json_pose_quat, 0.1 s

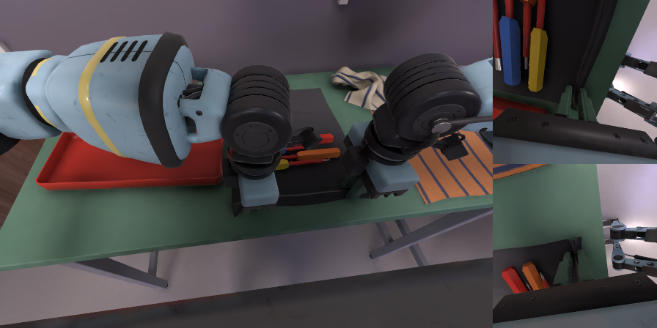R 380 -227 13, -1 -1 -100, -100 0 1, 13. L 383 -39 14, 0 1 -100, -100 -2 0, 13. Base. Head -7 56. Camera 213 -8 380, 55 -7 -83, -12 -99 0
{"right": {"position": [0.380, -0.227, 0.013], "rotation": [0.006, 0.707, -0.707, -0.002], "gripper": 0.013}, "left": {"position": [0.383, -0.039, 0.014], "rotation": [0.003, -0.713, 0.701, 0.001], "gripper": 0.013}, "base": [0.000, 0.000, 0.000], "head": [-0.121, 0.979]}

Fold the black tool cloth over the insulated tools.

{"right": {"position": [0.384, -0.227, 0.011], "gripper": 0.007}, "left": {"position": [0.387, -0.039, 0.012], "rotation": [0.004, -0.713, 0.701, 0.001], "gripper": 0.006}}
